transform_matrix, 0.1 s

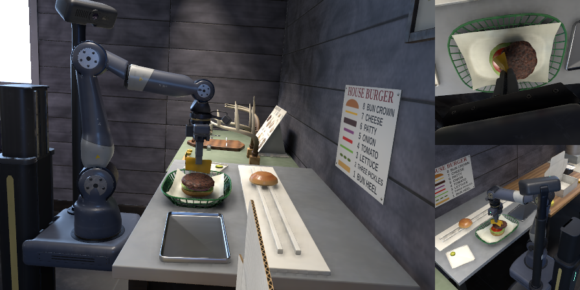R 363 64 113, 0 -1 -100, 20 -98 1, 4. Base. Camera 444 -1068 391, -2 98 -19, 100 3 6
matrix: 0.979 0.203 0.003 0.363 0.203 -0.979 -0.014 0.064 0.000 0.015 -1.000 0.113; gripper: 0.004
base: 0.000 0.000 0.000

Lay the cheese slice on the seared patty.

matrix: 0.979 0.203 0.003 0.364 0.203 -0.979 -0.009 0.066 0.001 0.009 -1.000 0.110; gripper: 0.006
